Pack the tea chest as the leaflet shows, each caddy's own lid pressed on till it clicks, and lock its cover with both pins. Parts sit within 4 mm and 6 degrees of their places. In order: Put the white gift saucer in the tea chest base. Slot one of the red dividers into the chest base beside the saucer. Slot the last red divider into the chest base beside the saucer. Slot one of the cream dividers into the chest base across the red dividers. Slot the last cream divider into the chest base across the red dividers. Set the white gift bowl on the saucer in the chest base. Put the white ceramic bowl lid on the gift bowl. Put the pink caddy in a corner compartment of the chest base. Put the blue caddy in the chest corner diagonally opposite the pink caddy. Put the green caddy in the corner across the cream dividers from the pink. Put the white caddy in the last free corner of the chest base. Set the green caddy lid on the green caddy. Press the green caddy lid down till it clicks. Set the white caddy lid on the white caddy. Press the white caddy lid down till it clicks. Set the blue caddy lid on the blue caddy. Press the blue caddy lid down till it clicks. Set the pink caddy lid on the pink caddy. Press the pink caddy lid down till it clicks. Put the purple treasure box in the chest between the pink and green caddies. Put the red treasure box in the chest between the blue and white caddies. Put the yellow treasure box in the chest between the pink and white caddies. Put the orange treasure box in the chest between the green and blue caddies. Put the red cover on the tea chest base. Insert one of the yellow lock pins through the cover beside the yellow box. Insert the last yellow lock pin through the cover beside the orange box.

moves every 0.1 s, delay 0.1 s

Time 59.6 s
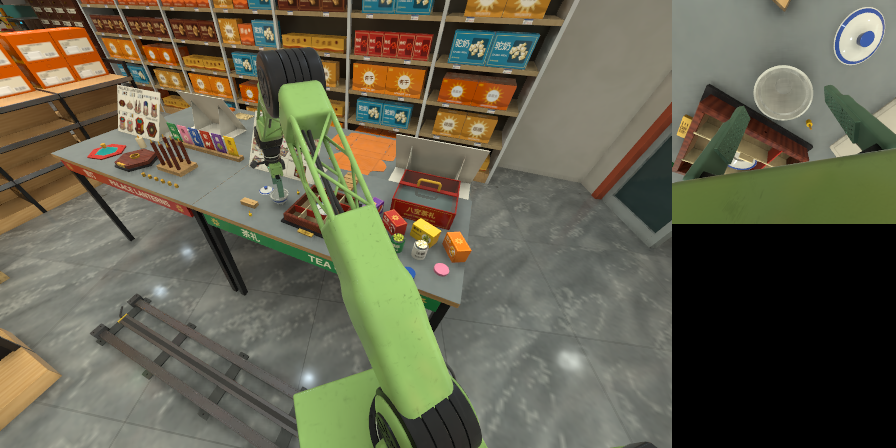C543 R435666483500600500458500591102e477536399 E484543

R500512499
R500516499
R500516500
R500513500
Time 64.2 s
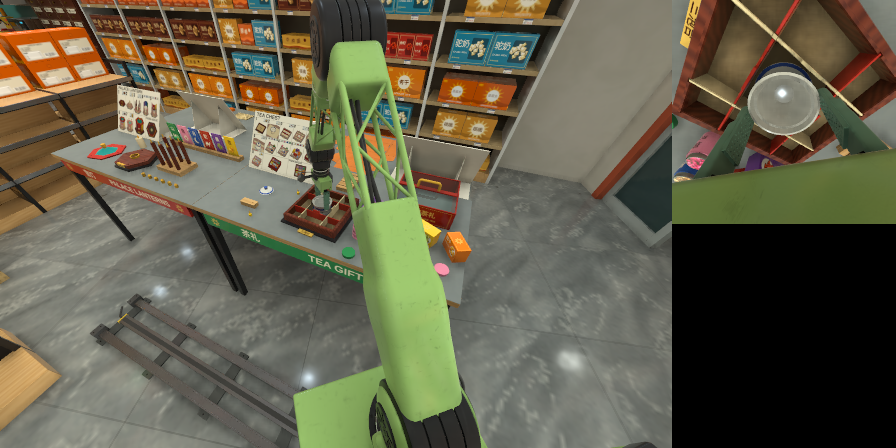C543 R486670463500600500458500591085e505517393 E484543

R500501500
hold
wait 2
R500500500499500500510
hold
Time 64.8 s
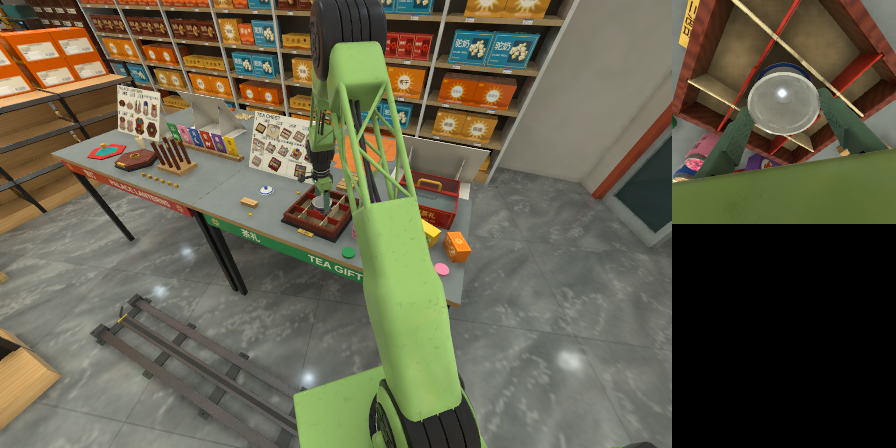C543 R486670463500600500458500591091e505517393 E484543

R500500500500500500500
hold
hold
hold
R500491500
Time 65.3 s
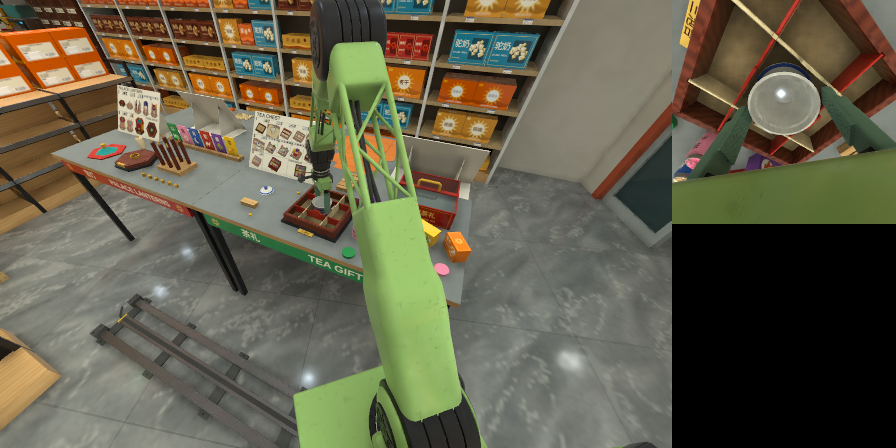C543 R486670463500600500458500591095e505517393 E484543

R498482501500500500460
R491475505500500500460
R481478512500500500460
R469490519500500500460
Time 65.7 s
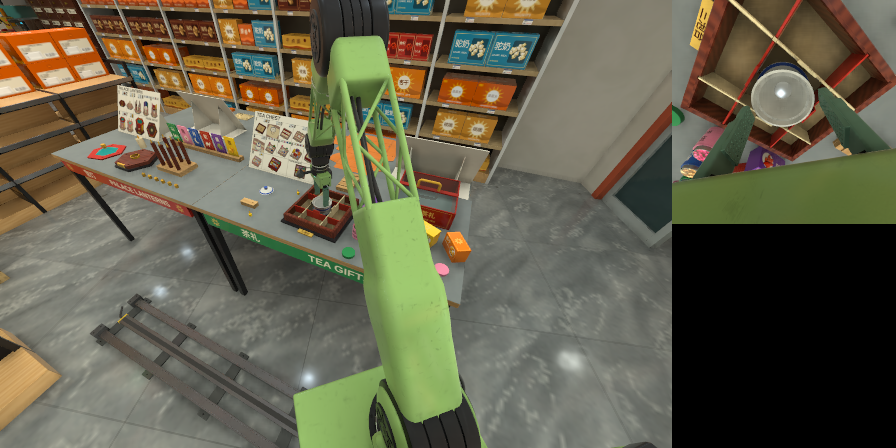C543 R482662466500600500458500591066e504514390 E484543

R459503525500500500470
R455512528
R454512528
R455511527
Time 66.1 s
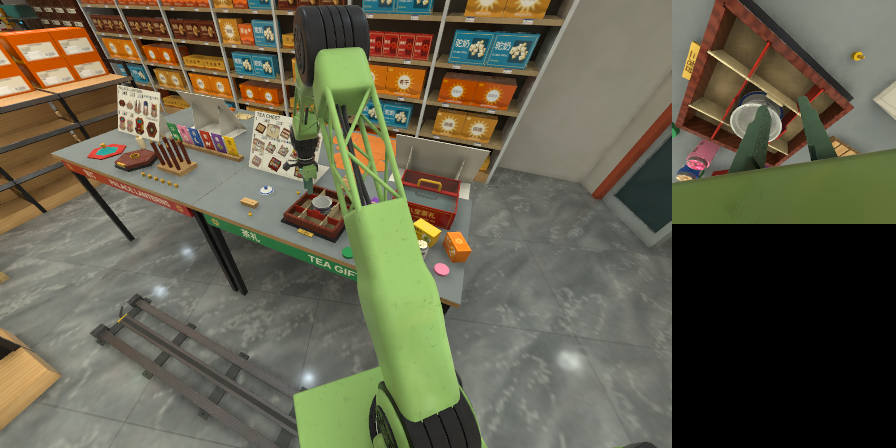C543 R466664475500600499458501591036e494524396 E484543

R454512527
R455512528
R455511528
R455512528
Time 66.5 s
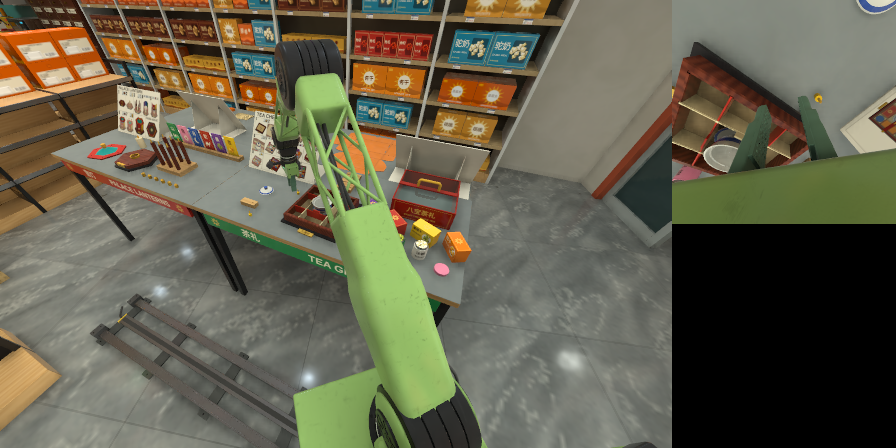C543 R446668487500600499458501591036e482538403 E484543

R454512527
R455512528
R455511527
R459510525
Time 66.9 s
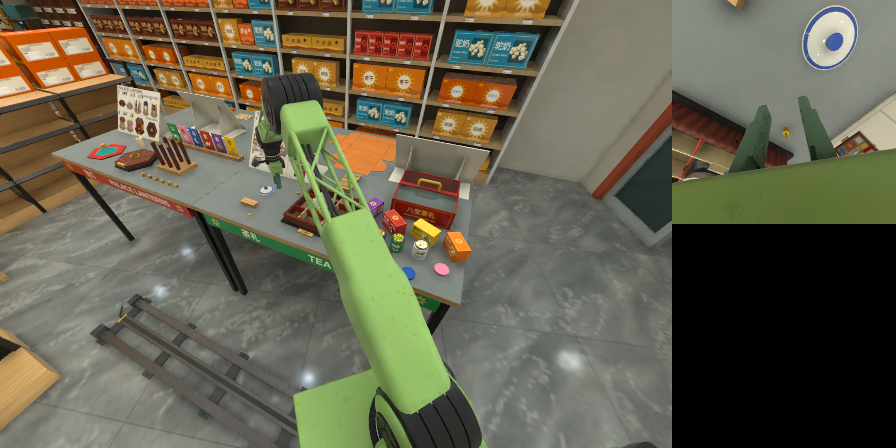C543 R427673499500600499458501591036e470556409 E484543

R464510522
R474507516
R485504510
R493500505
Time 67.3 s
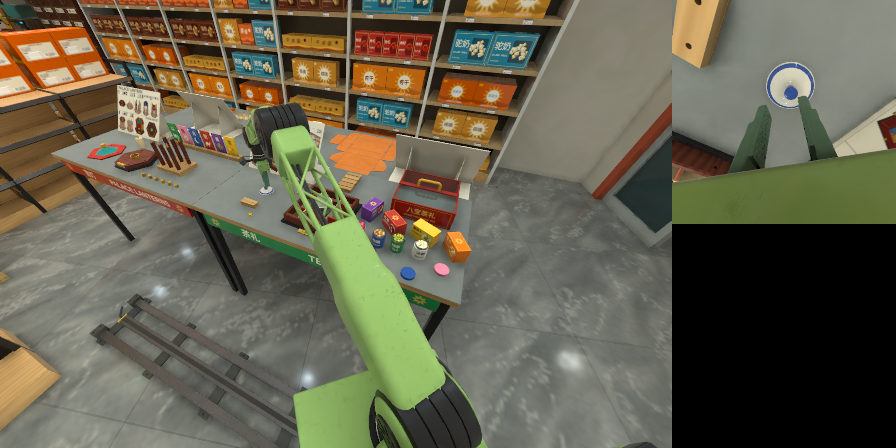C543 R413677507500600500458501591036e464570413 E484543

R498501501
hold
hold
hold
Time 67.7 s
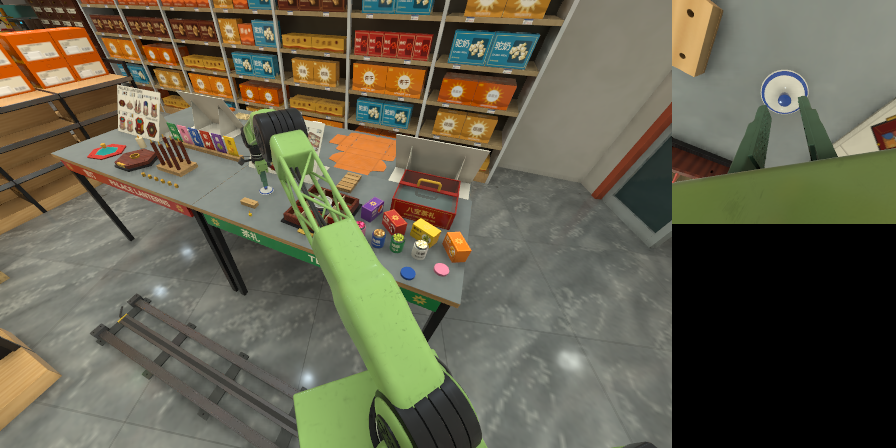C543 R412677507500600500458500591036e463571413 E484543

hold
hold
R500506501
R500512501
R500516501
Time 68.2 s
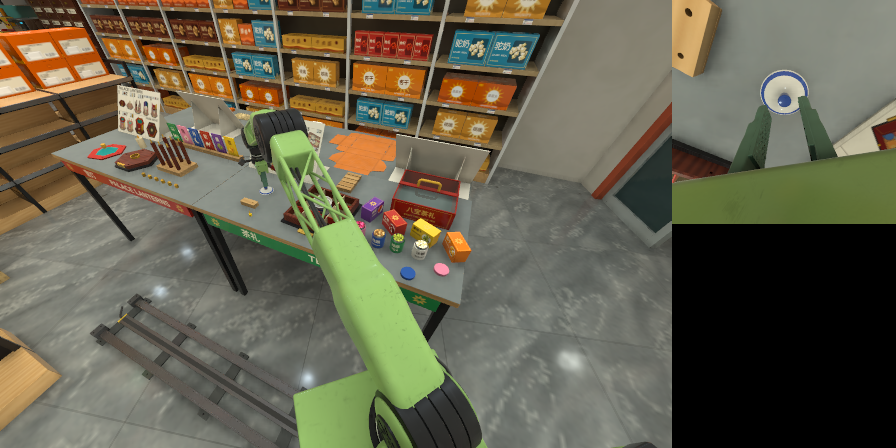C543 R412679507500600500458500591036e463572413 E484543

R500516501
R500514501
R500511500
hold
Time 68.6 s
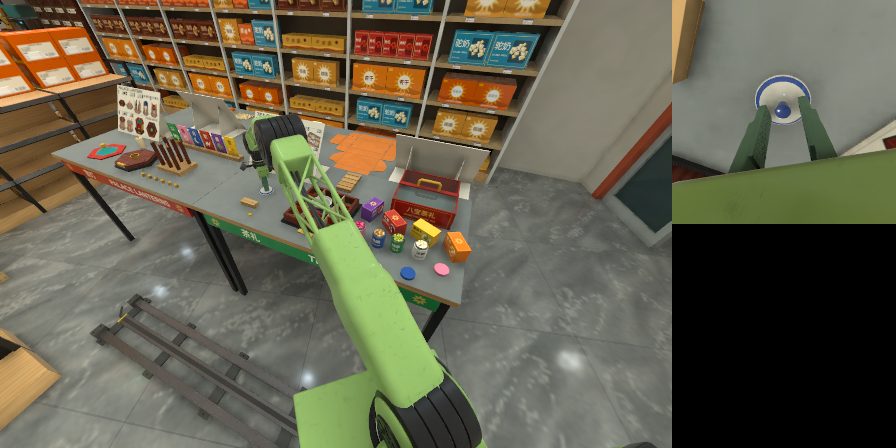C543 R412685508500600500458500591036e463576415 E484543

hold
R500500500500500500476
hold
hold
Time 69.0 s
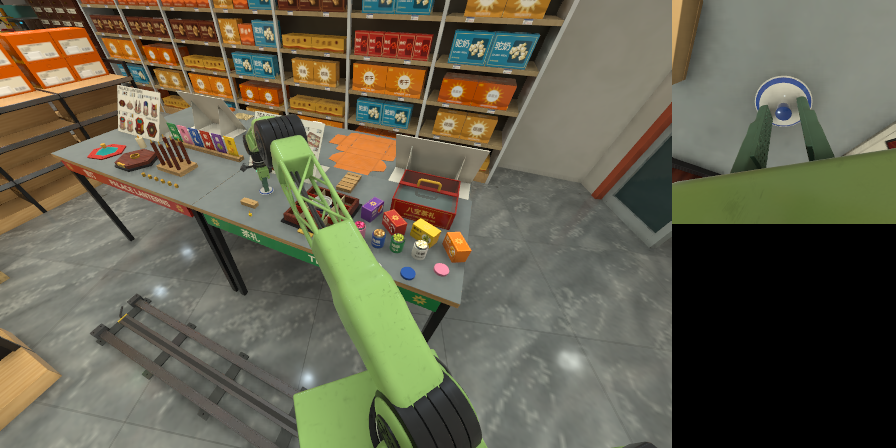C543 R412685508500600500458500591022e463576415 E484543

hold
hold
hold
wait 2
R500490500
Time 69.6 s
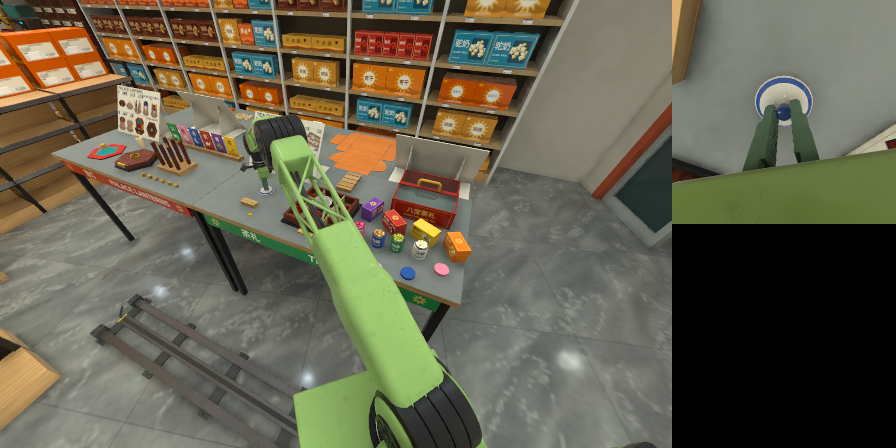C543 R412685508500600500458500591017e463576415 E484543

R502480499
R513473492
R526474484
R537477477
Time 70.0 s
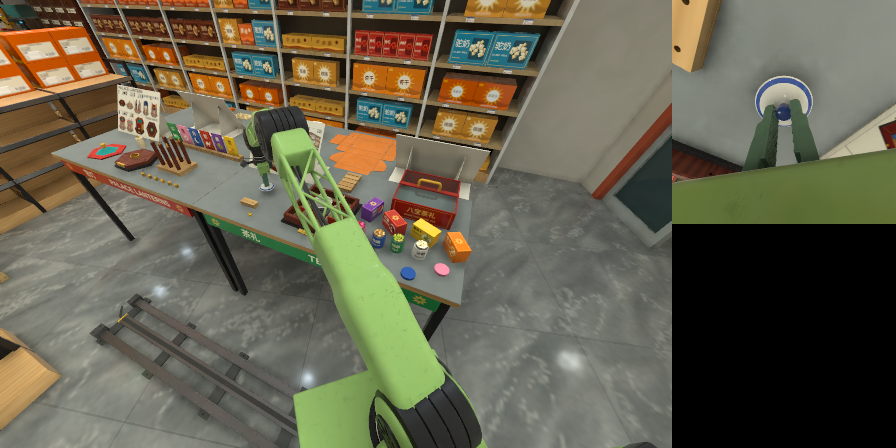C543 R418676504500600500458500591017e467564411 E484543

R544484473
R547489472
R547489471
R547489471
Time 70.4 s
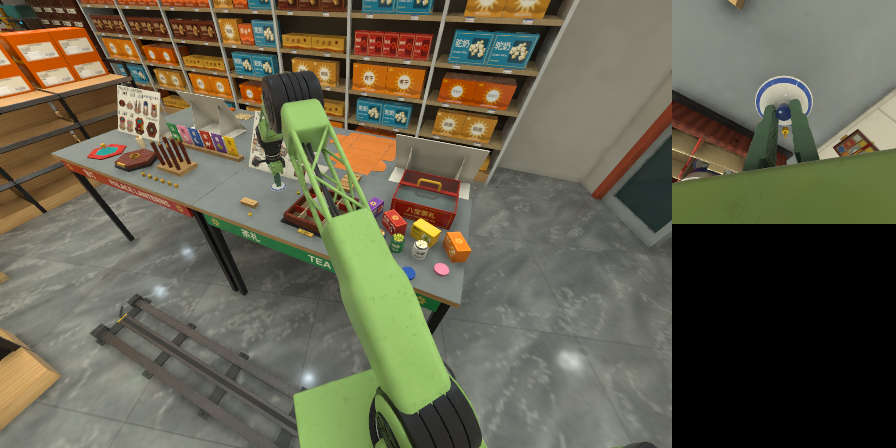C543 R437670493500600500458499591017e478544405 E484543

R547489471
R547488471
R547489472
R546489472
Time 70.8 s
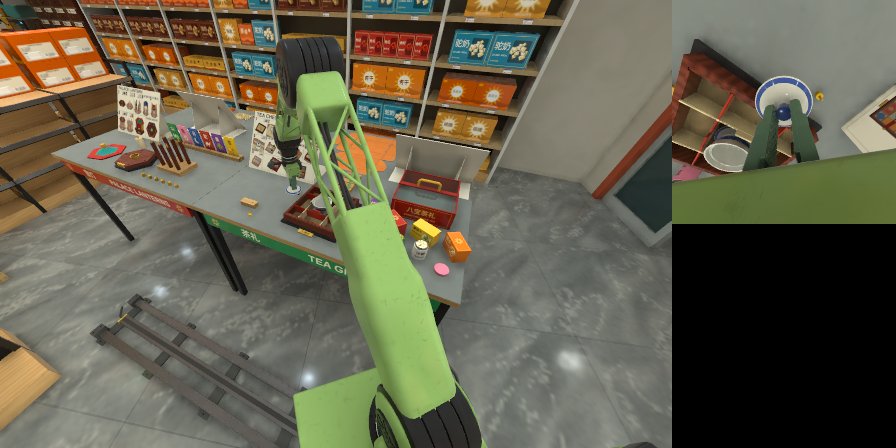C543 R457666481500600500458499591017e490528398 E484543

R547489471
R547489471
R546490472
R539497476
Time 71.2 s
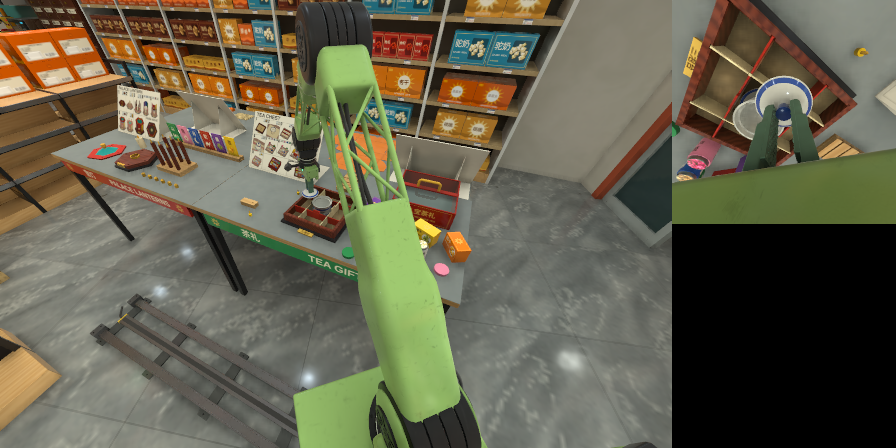C543 R477661468500600500458500591017e502516391 E484543

R531504481
R518511490
R506512497
R499509500
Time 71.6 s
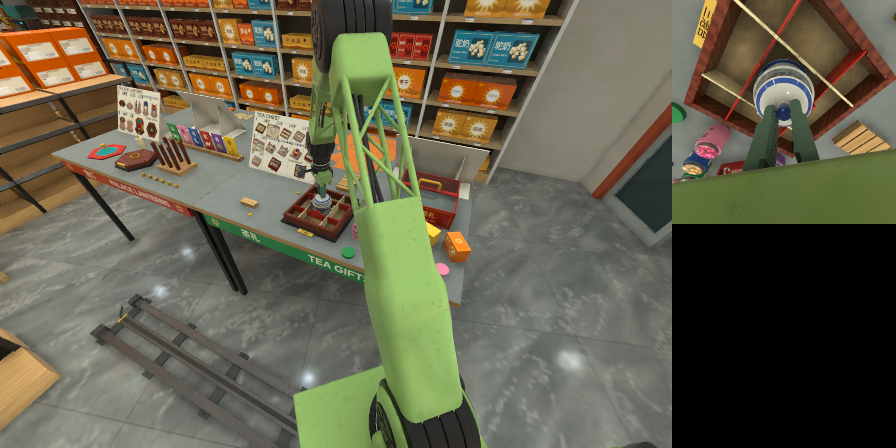C543 R486665463500600500458500591017e506514390 E484543

hold
R500500500
hold
hold
hold
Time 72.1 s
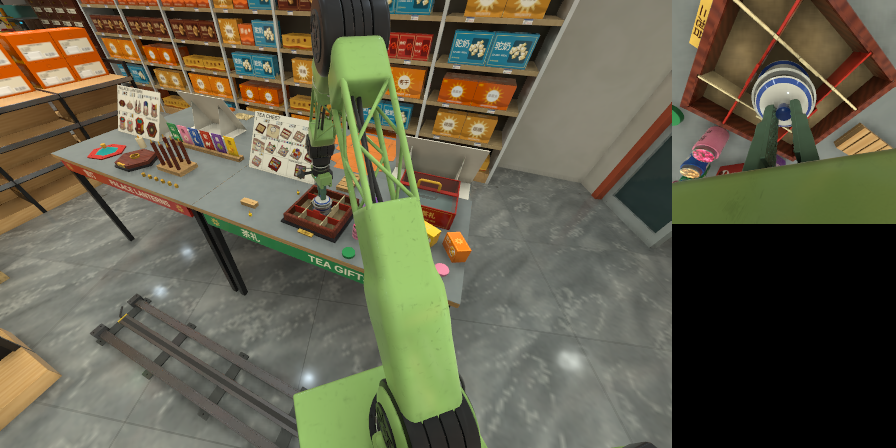C543 R486666463500600500458500591017e506515391 E484543

hold
R500501500
R500502500
R500504500
R500505500
R500505500
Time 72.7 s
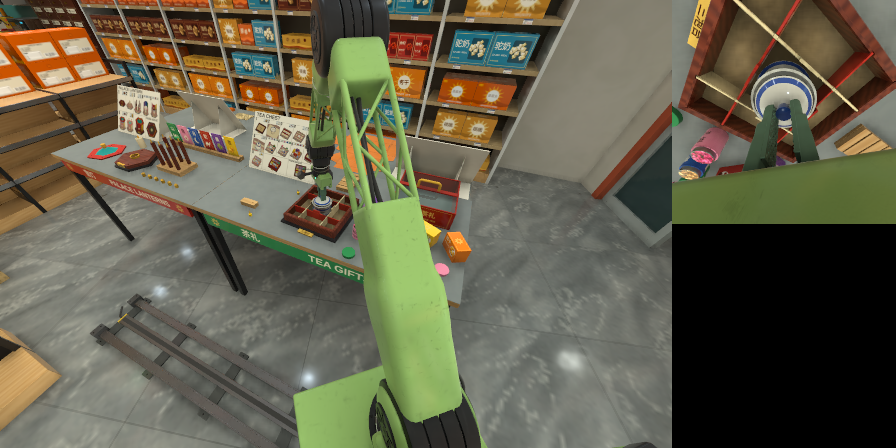C543 R486667463500600500458500591017e506515392 E484543

R500504500
R500503500
R500502500
R500502500
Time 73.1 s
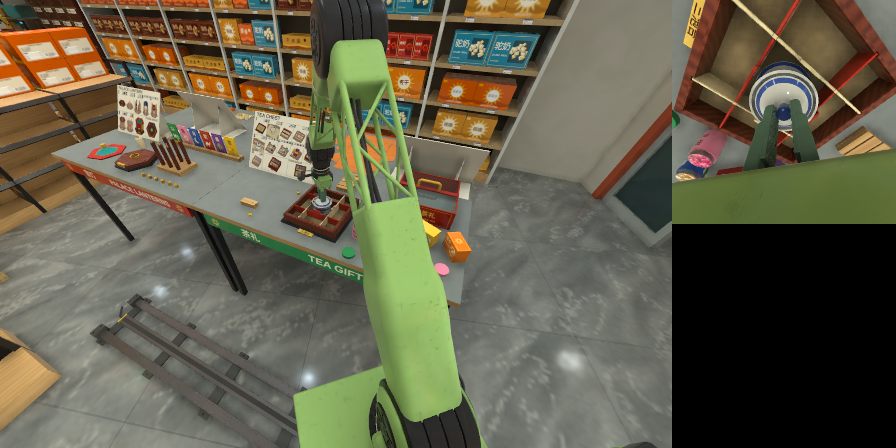C543 R486669463500600500458500591017e506516392 E484543

R500502500
hold
hold
hold
R500500500501500500513
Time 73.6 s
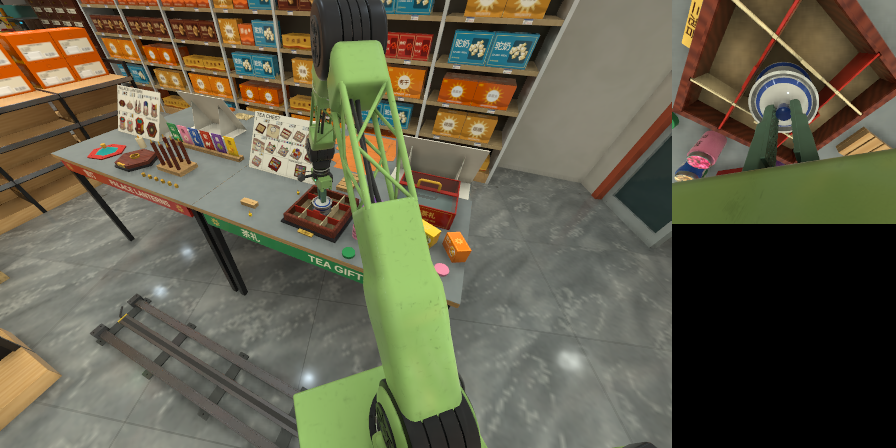C543 R486669463500600500458500591017e506517393 E484543

hold
R500500500500500500500
hold
hold
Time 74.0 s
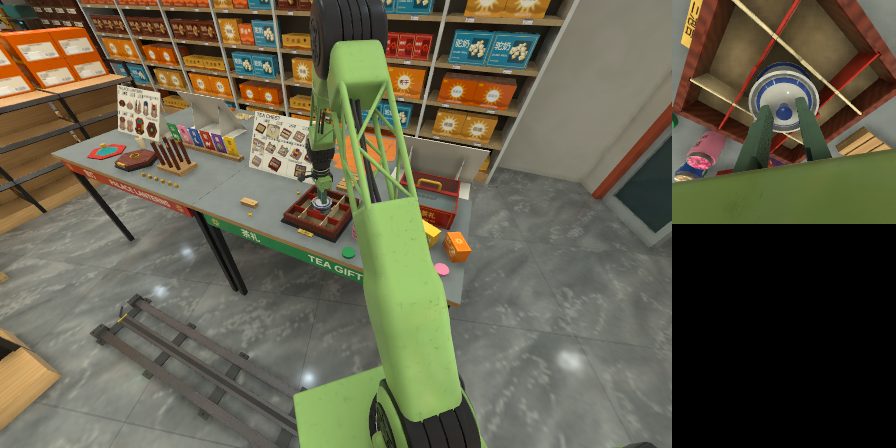C543 R486669463500600500458500591031e506516393 E484543

hold
R500491500
R502483498500500500538
R509477491
R518479484
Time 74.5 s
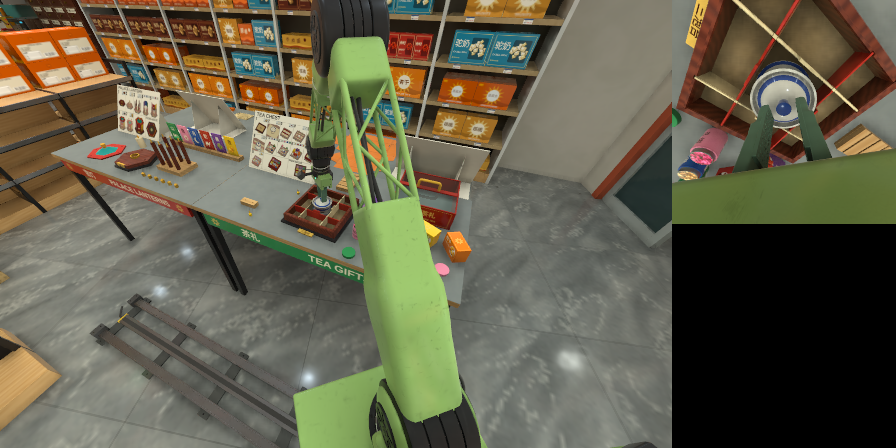C543 R487663462500600500458500591039e507512389 E484543

R528487475
R536500467
R539507464
R539507464
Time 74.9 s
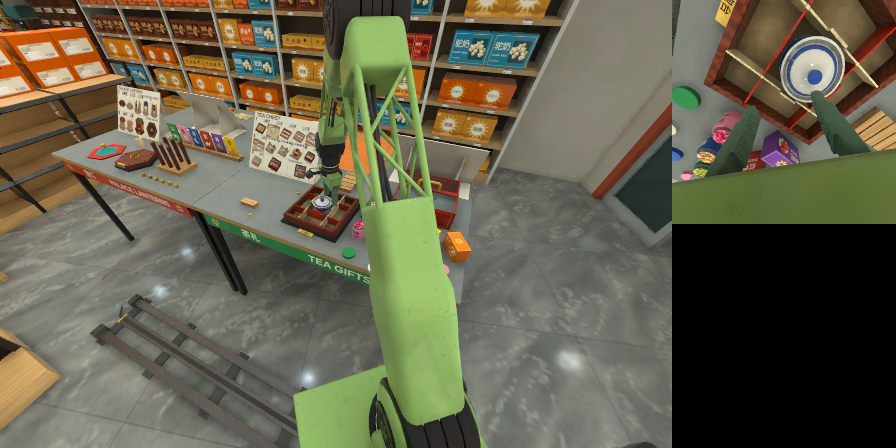C543 R499661451500600501458499591069e516505382 E484543

R539506464
R539507464
R535505467
R530505472
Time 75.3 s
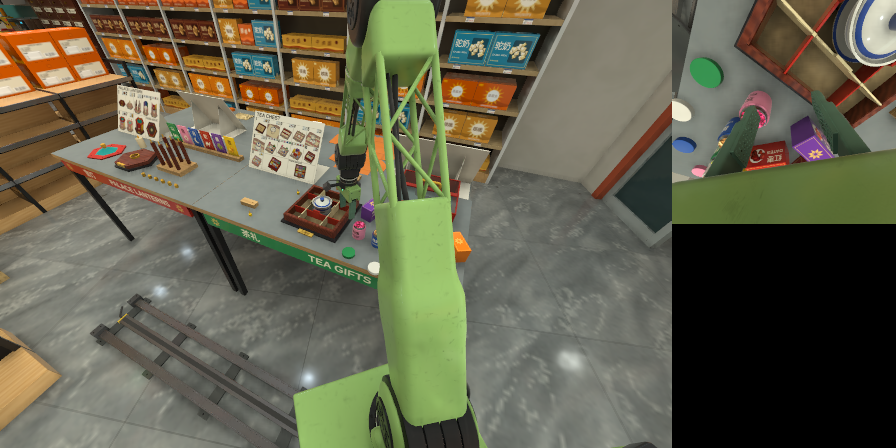C543 R516664436500600501458499591069e525500378 E484543

R522504480
R514502487
R506501494
hold
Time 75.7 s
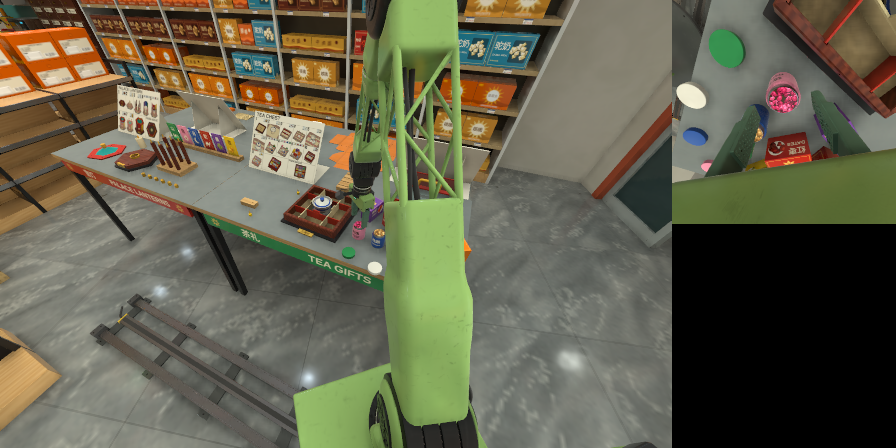C543 R524665428500600501458499591069e529498377 E484543

hold
hold
hold
hold
hold
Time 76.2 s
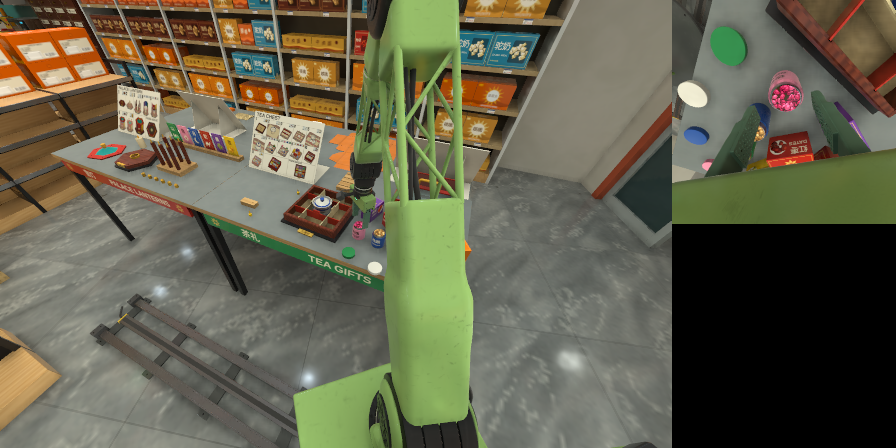C543 R524665428500600500458500591069e529499377 E484543

R500507501
R500515502499500500500
R500522503
R500523501
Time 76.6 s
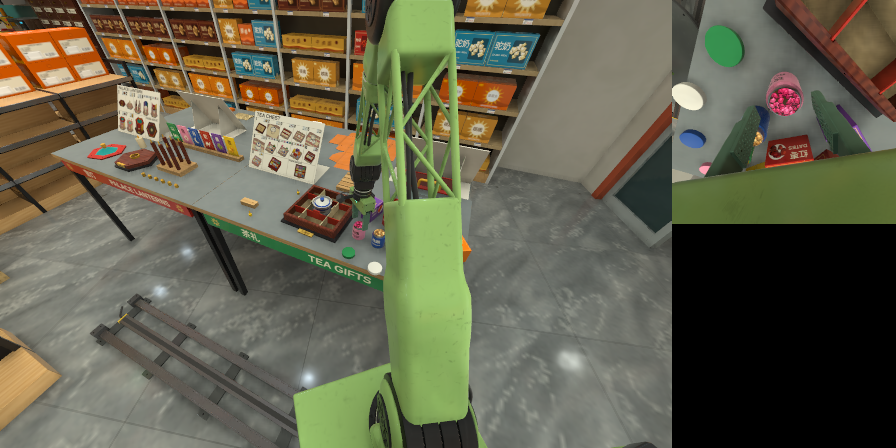C543 R524671429500600499458501591069e529502382 E484543

R500519500
R500513500
hold
hold
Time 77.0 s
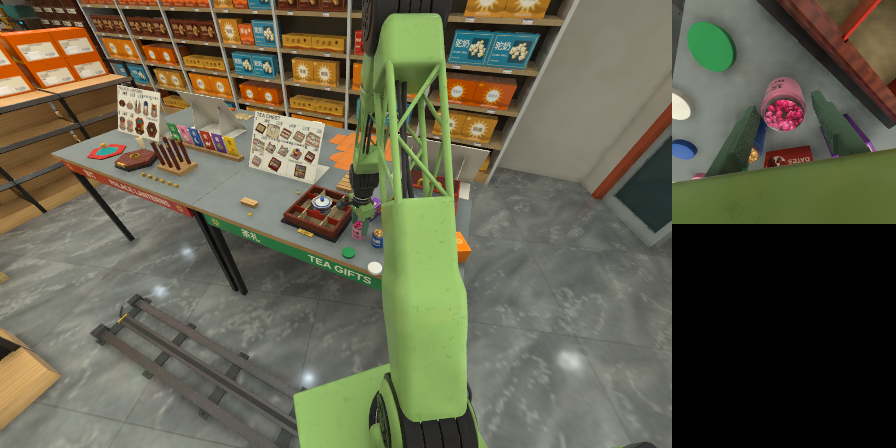C543 R524677429500600499458501591069e528506386 E484543

R500500500500500500477
hold
R500500500
hold
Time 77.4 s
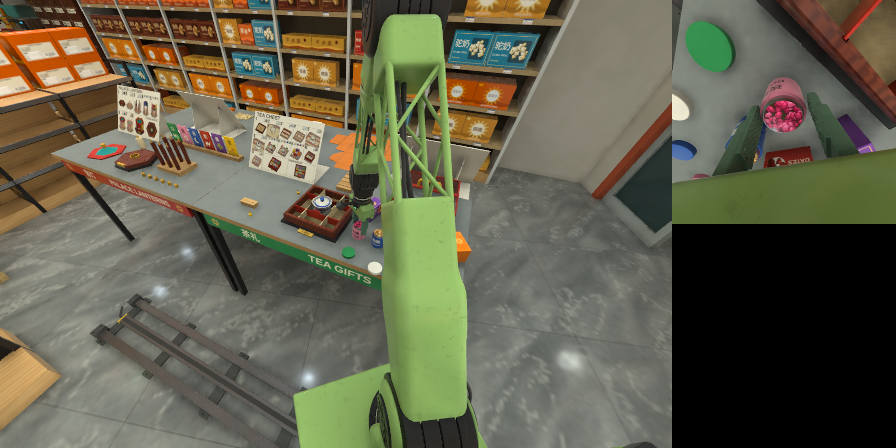C543 R524677429500600499458501591051e528506386 E484543

hold
hold
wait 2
R500491500
R500481500500502500500
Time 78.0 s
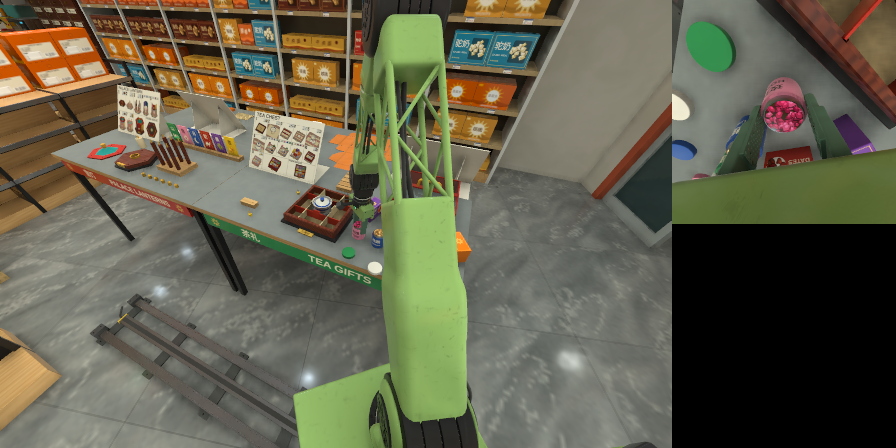C543 R524676429500600499458501591051e528505385 E484543

R500465499501508500500
R499456501500515500500
R493453509500521500500
R485460520500523500500
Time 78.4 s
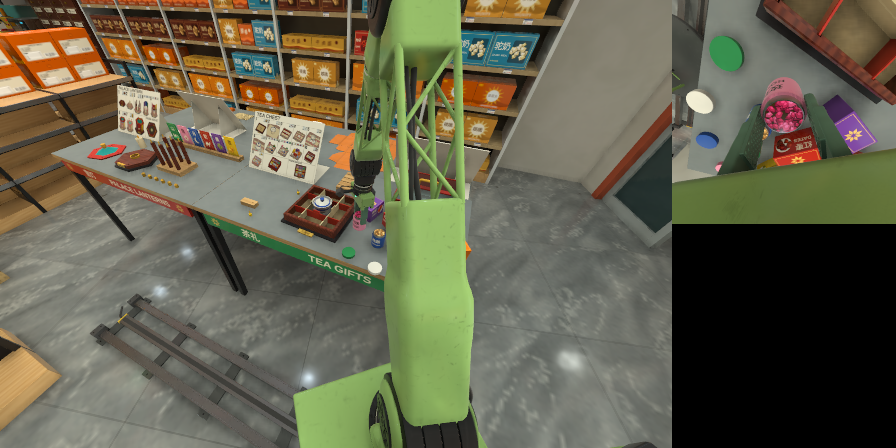C543 R523659431500600500477500597051e529495373 E484543

R477476531500522500500
R471490539500521500500
R468499544500520500500
R468500543500519500500
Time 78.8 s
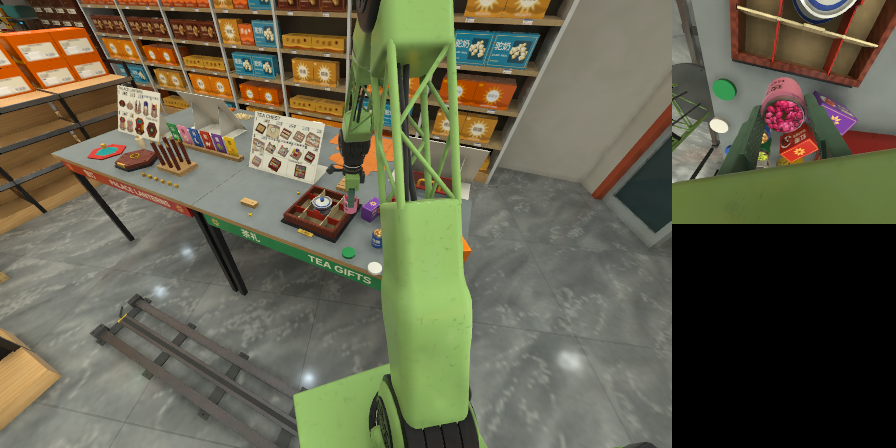C543 R511652446500600499509501600051e523498375 E484543

R468500542501519501500
R468501543501519501500
R467500542501519500500
R468500543501519500500
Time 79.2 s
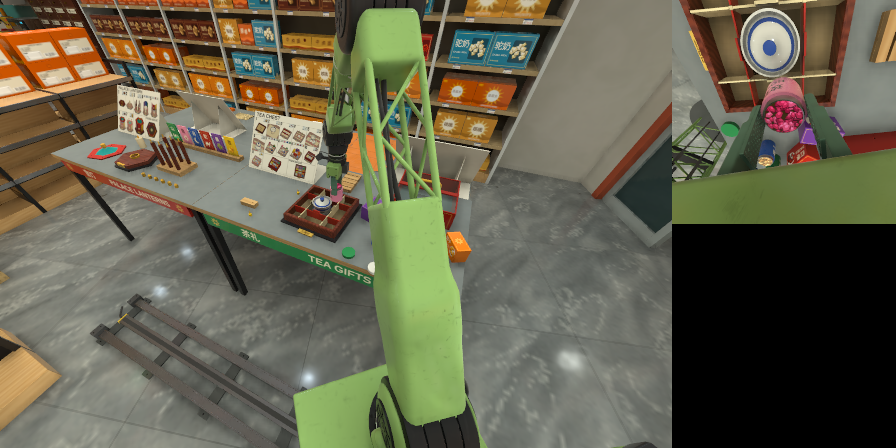C543 R497652464500600500536500593051e515507385 E484543

R468500543501519500500
R468500543500519500500
R468501542500519500500
R470504540501519500500
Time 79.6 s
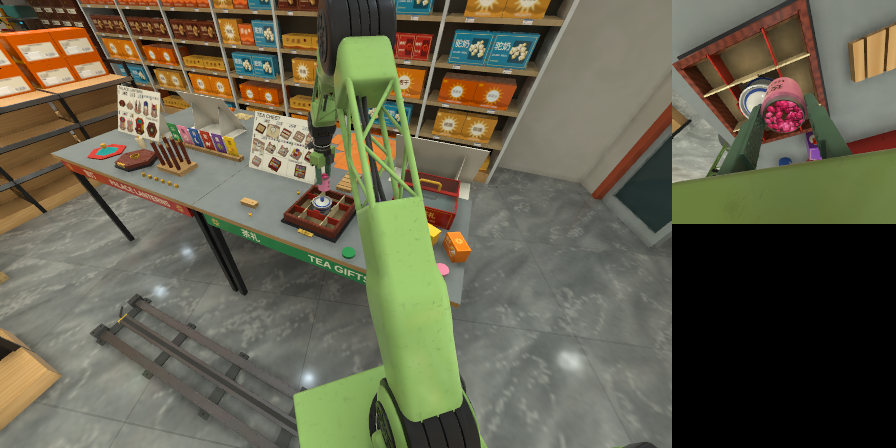C543 R484652482500600499561500579051e507518394 E484543

R478515529501518501500
R488527517501516501500
R496527507501511500500
R499517501500506500500
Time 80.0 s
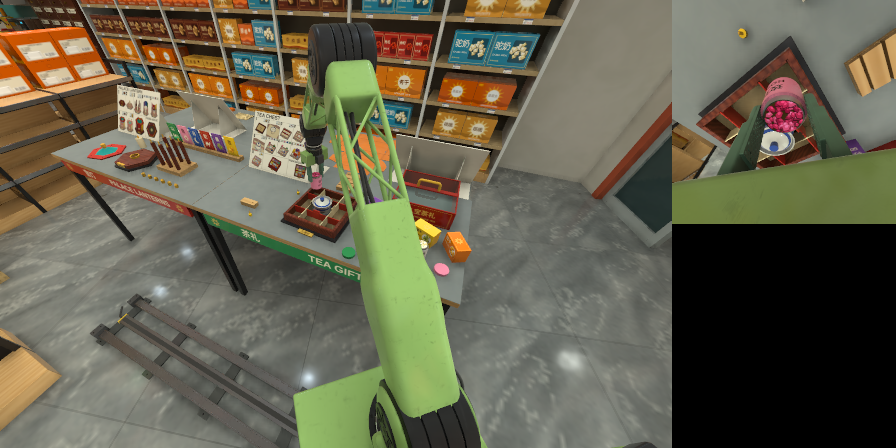C543 R477662491500600500578500563051e503528402 E484543

R500507499
R500503500500501500500
hold
hold
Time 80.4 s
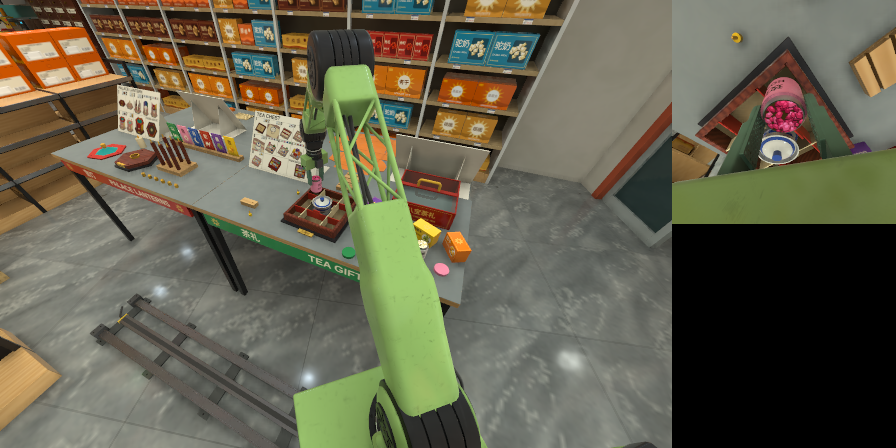C543 R477663491500600500579500561051e502529403 E484543

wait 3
R500501500
R500503499
R500504499
R500505500
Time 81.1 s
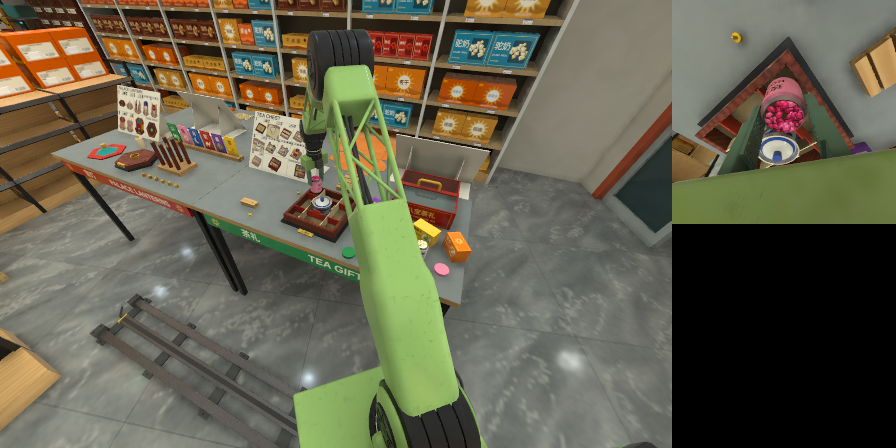C543 R477664490500600500579500561051e502529403 E484543

R500505500
R500505500
R500505500
R500505500
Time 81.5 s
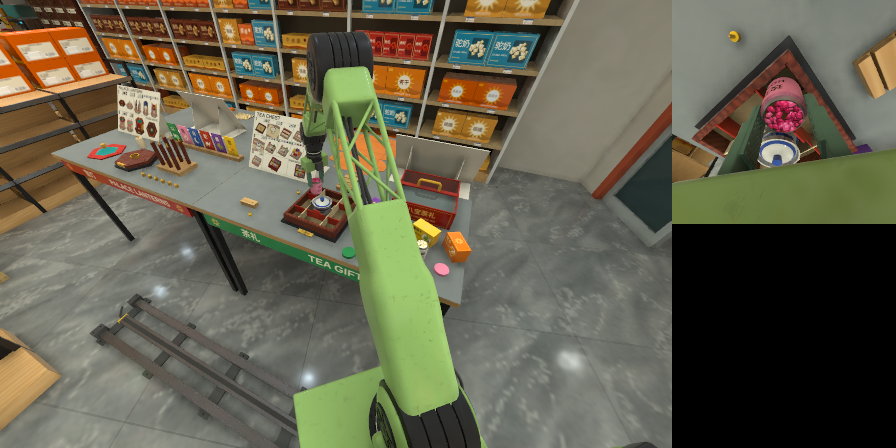C543 R477666490500600500579500561051e502530404 E484543

R500505500
R500505500
R500506500
R500506500
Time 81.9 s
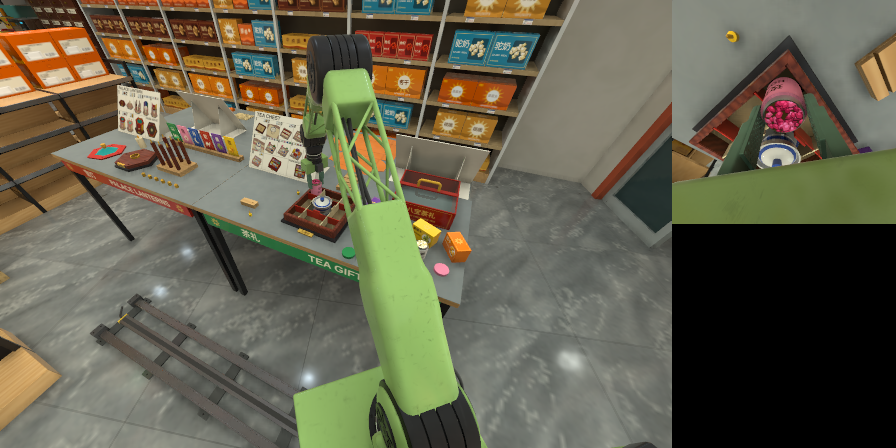C543 R477668491500600500579500561051e502532405 E484543

R500505500
R500505500
R500505500
R500505500
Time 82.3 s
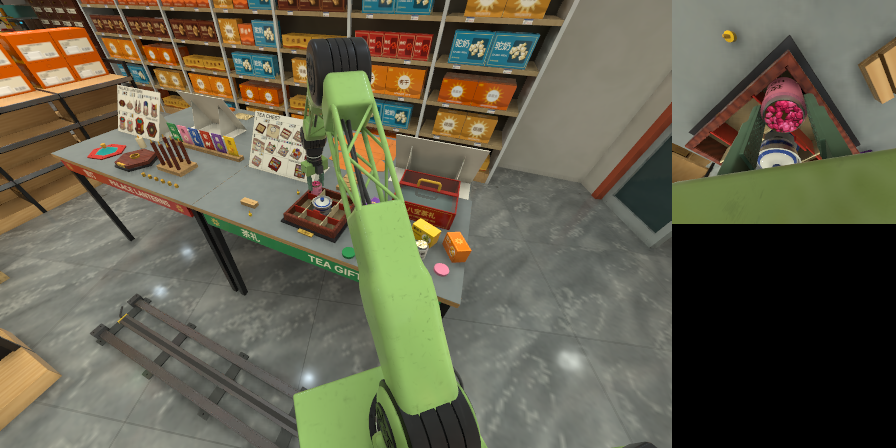C543 R477671491500600500579500561051e501533406 E484543

R500505500
R500504500
R500503500
R500503500
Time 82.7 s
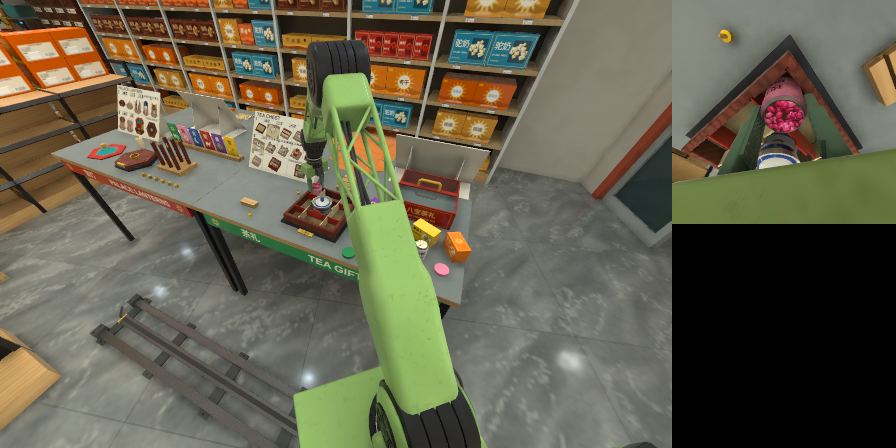C543 R477673491500600500579500561051e501534406 E484543

R500503500
R500503500
hold
hold
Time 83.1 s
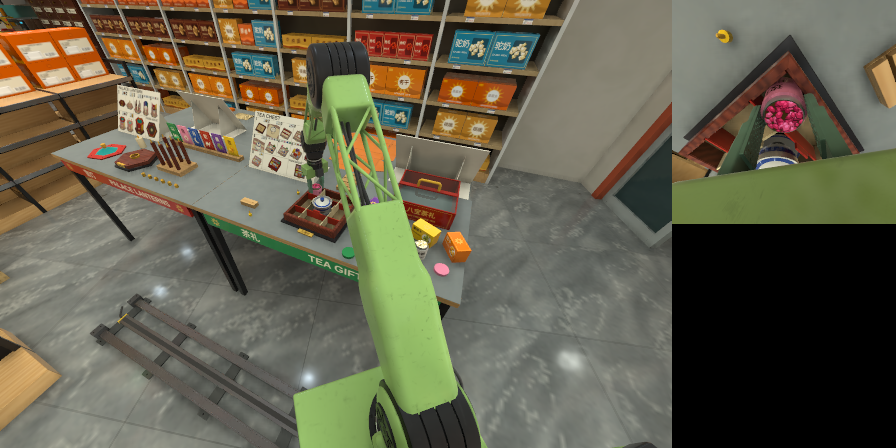C543 R477674491500600500579500561051e501535407 E484543

R500501500500500500511
hold
hold
hold
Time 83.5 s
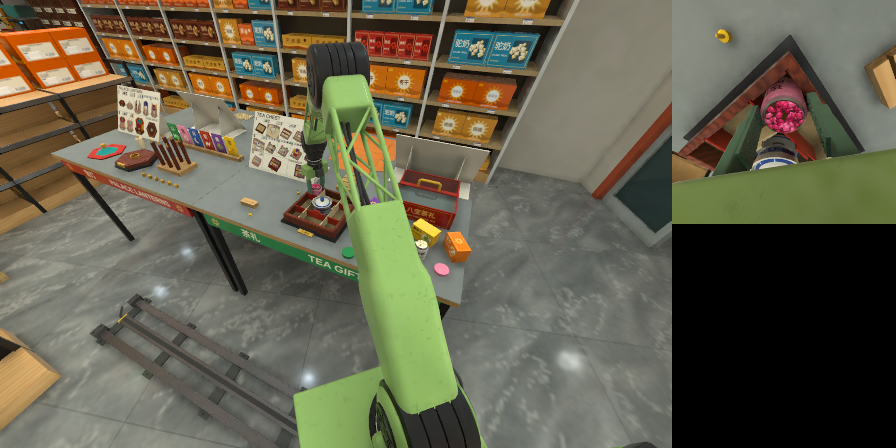C543 R477674491500600500579500561062e501535407 E484543

hold
hold
R500491500
R501480499500500500506
R505469494
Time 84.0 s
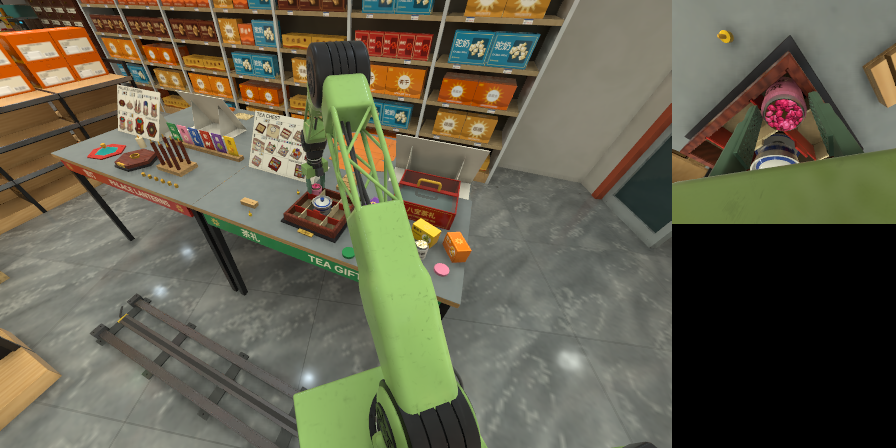C543 R477670490500600500579500561062e502532405 E484543

R511466488
R522478476
R531493465
R536502460
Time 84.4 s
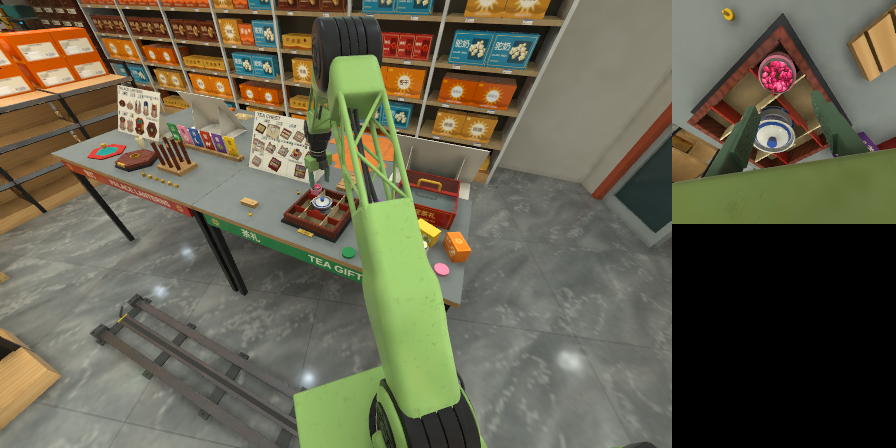C543 R486661481500600501579500561068e507521397 E484543

R537502459
R537502459
R537503459
R536503459
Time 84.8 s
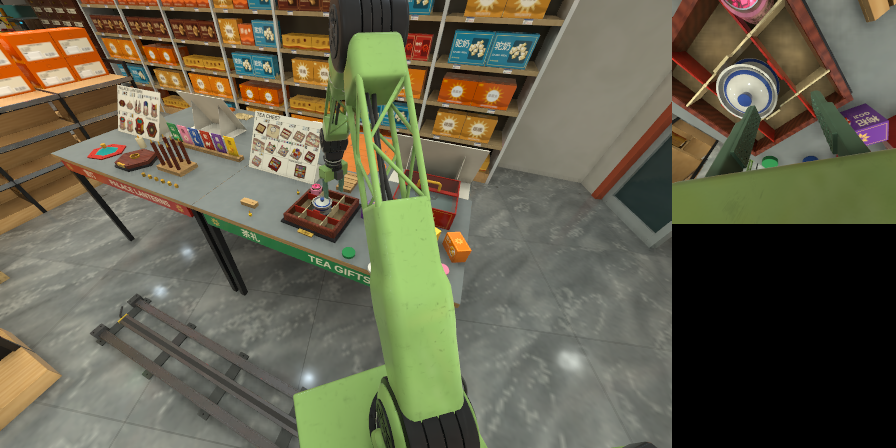C543 R502662463500600501579500561068e516511390 E484543

R536502459
R536502460499500500500
R536502459
R536503460
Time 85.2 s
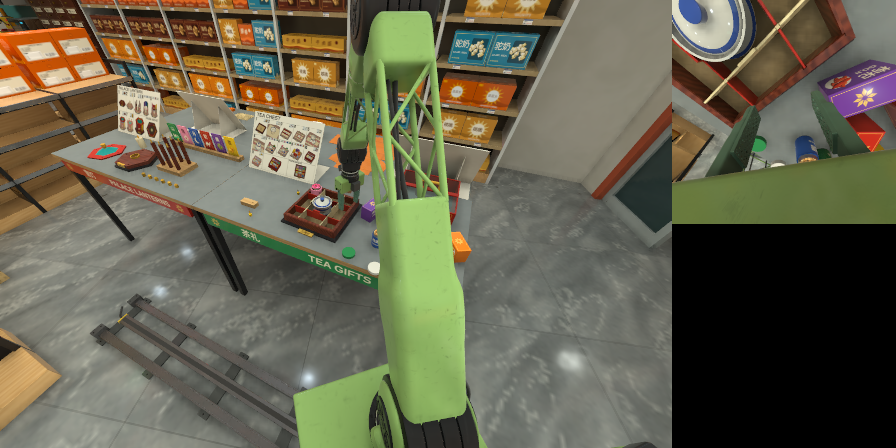C543 R517663446500600500579500561068e525504383 E484543

R536502459
R537502459
R536502460
R533502463
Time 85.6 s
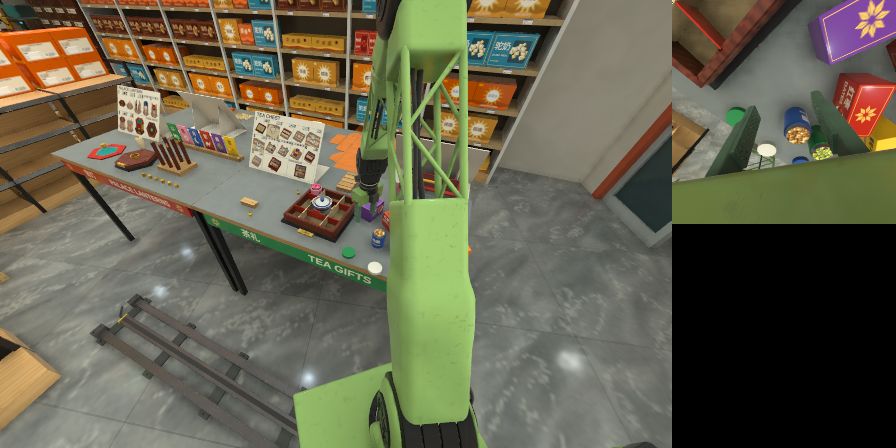C543 R534665427499600500579500561068e535498377 E484543

R529502467
R521502476
R513501486
R505500494
